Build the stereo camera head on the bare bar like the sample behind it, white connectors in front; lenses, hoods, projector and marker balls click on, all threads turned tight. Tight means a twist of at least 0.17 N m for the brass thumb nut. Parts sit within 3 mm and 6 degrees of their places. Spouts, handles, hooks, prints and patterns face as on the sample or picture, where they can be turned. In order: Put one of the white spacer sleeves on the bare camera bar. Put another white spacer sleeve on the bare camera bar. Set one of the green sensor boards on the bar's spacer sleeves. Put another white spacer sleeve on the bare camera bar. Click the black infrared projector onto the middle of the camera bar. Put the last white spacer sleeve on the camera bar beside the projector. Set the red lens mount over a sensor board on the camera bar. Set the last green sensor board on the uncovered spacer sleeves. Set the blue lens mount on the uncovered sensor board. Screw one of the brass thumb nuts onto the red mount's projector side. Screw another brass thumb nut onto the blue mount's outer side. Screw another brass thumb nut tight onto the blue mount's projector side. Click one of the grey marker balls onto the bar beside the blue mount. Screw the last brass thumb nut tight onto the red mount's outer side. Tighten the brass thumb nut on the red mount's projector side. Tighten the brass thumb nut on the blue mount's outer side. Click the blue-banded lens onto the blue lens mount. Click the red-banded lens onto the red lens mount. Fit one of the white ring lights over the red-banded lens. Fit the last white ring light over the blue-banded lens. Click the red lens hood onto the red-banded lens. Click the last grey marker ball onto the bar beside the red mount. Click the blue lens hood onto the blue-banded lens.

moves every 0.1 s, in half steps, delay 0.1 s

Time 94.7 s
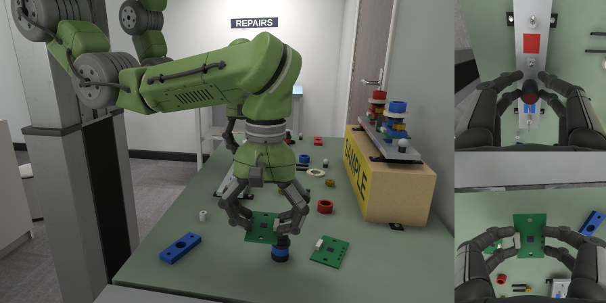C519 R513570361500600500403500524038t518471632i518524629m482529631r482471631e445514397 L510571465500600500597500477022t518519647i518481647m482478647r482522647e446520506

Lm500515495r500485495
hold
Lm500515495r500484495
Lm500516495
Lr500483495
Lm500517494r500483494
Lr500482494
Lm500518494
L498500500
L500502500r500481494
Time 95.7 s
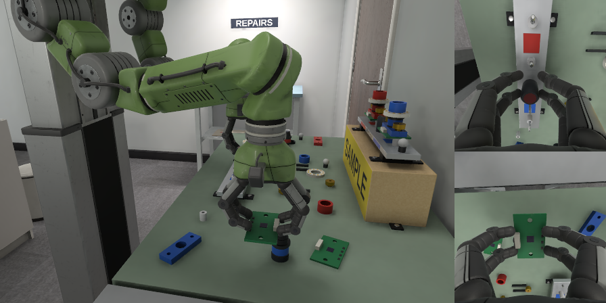C519 R513570361500600500403500524038t518471632i518524629m482529631r482471631e445514397 L510571465500600500597500477022t518519647i518481647m482478647r482522647e446520506

L500504500502500500500m500519494
L500506500m500519493r500480493
L500510500m500520493
L498512500
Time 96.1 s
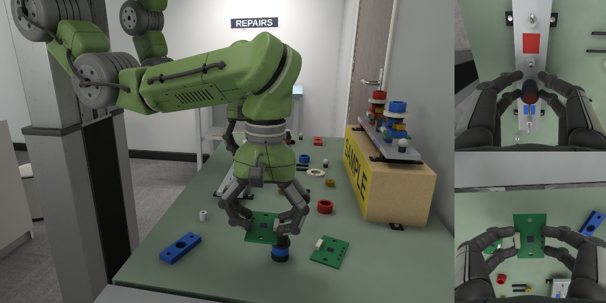C519 R513570361500600500403500524038t518471632i518524629m482529631r482471631e445514397 L511572465500600501597500477022t518519647i518481647m482478647r482522647e446521506

L498512500m500521493r500479493
Lr500479492
Lm500522492
Lr500478492
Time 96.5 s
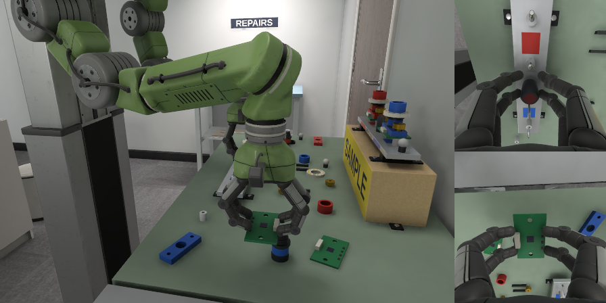C519 R513570361500600500403500524038t518471632i518524629m482529631r482471631e445514397 L510574465500600501597500477022t518519647i518481647m482478647r482522647e446521506

hold
Lt500503500i500497500m500520492r500480492
L498502500t500508500i500492500m500515493r500486493
L498504500m500513493r500487493
Lt500505500r500488494
Lm500512495r500489495
